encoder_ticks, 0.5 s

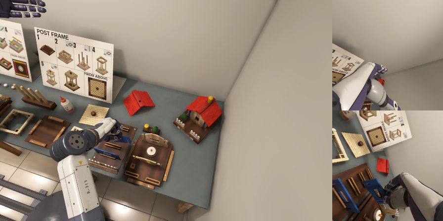R joints 18 46 -39 128 10 -76 16, 492 -223 137, 28 -37 -89, 87 49 6, 1, tips 15 39 125, 24 56 126, 7 55 126, -10 40 63, -21 39 57. L joints 51 25 -20 123 52 -71 119, 547 36 542, 18 -98 1, -93 -17 33, 96, tips 15 12 123, 21 -106 124, 4 -106 125, -13 -107 122, -28 -104 102. Torso joints 771. Base. Camera 328 -521 766, 49 26 -83, 51 -86 3
2251,2569,1601,3503,2158,1187,2233,1,15,39,125,24,56,126,7,55,126,-10,40,63,-21,39,57,2632,2333,1820,3446,2641,1237,3402,96,15,12,123,21,-106,124,4,-106,125,-13,-107,122,-28,-104,102,771,0,0,2048

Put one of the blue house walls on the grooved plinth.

2292,2788,1630,3442,2525,1499,1954,0,14,43,124,24,54,125,6,53,124,-10,40,63,-21,39,58,2632,2334,1820,3446,2641,1237,3402,96,15,12,123,21,-106,124,4,-106,125,-13,-107,122,-28,-104,102,771,0,0,2048
